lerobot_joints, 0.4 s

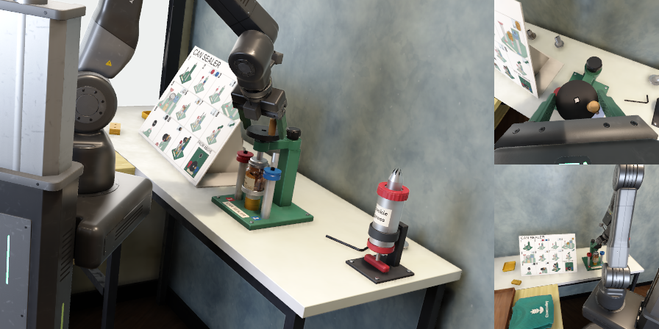R joints 60 20 109 50 34 96, 309 -329 211, 58 -15 -80, -24 -97 0, 79. Torso joints 494. Base. Camera -1194 -546 642, 93 15 -33, 21 -97 14
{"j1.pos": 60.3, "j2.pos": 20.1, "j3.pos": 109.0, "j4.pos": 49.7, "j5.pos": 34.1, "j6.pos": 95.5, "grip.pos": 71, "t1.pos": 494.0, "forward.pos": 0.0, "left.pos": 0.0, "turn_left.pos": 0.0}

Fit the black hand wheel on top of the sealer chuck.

{"j1.pos": 60.4, "j2.pos": 21.7, "j3.pos": 109.4, "j4.pos": 51.1, "j5.pos": 33.1, "j6.pos": 93.5, "grip.pos": 62, "t1.pos": 493.2, "forward.pos": -0.1, "left.pos": -0.1, "turn_left.pos": 0.0}
